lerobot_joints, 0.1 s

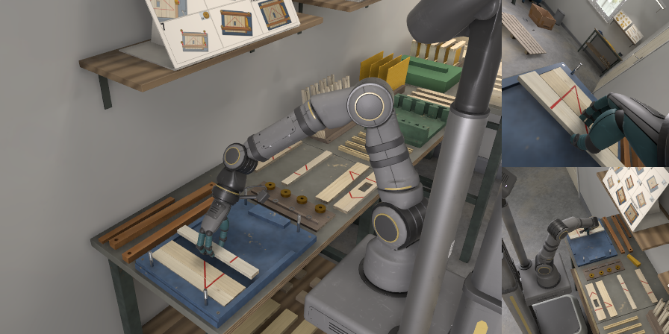R joints 13 19 39 113 34 42 -91, 389 242 50, 0 0 -100, 0 100 0, 22, tips 13 21 104, 18 55 105, 3 56 105. Torso joints 418. Base. Camera -238 831 807, 56 -64 -53, -76 -66 -1
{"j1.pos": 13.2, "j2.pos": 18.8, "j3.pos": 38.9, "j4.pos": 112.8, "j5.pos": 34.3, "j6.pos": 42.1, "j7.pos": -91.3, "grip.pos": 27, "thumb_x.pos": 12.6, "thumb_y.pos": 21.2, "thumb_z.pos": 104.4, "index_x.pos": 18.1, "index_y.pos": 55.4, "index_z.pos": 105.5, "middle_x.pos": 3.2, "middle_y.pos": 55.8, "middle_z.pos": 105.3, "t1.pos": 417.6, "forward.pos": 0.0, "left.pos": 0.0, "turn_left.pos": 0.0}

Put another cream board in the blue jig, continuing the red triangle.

{"j1.pos": 14.2, "j2.pos": 19.1, "j3.pos": 39.7, "j4.pos": 114.2, "j5.pos": 35.9, "j6.pos": 39.9, "j7.pos": -94.2, "grip.pos": 9, "thumb_x.pos": 13.7, "thumb_y.pos": 35.3, "thumb_z.pos": 100.7, "index_x.pos": 17.5, "index_y.pos": 45.1, "index_z.pos": 102.5, "middle_x.pos": 3.4, "middle_y.pos": 49.6, "middle_z.pos": 103.2, "t1.pos": 417.6, "forward.pos": 0.1, "left.pos": 0.1, "turn_left.pos": 0.0}
